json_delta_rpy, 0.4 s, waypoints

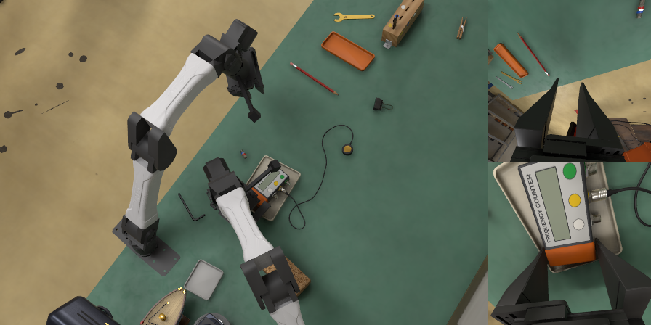R 337 148 18, 17 1 -99, -4 -100 -2, 75. L 521 282 168, 37 -1 -93, -71 64 -28, 33. Camera 13 -340 1568, 22 34 -91, 64 -75 -12

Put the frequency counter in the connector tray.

{"right": {"position": {"x": -2.7, "y": -5.6, "z": 16.4}, "rotation": {"roll": -1.6, "pitch": 0.7, "yaw": 0.1}}, "left": {"position": {"x": -0.1, "y": -0.2, "z": -0.1}}}
